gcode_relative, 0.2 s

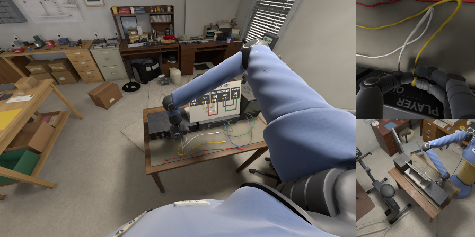R 622 -151 44, 13 -17 -98, -3 98 -17, 1, tips 0 -15 160, 15 7 161, -15 11 162. Base. Camera 133 -23 809, 65 -15 -75, -23 -97 0

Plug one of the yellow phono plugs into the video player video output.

G91 G1 X-0.3 Y0.0 Z0.2 A0.0 B0.0 C0.0 S0.0
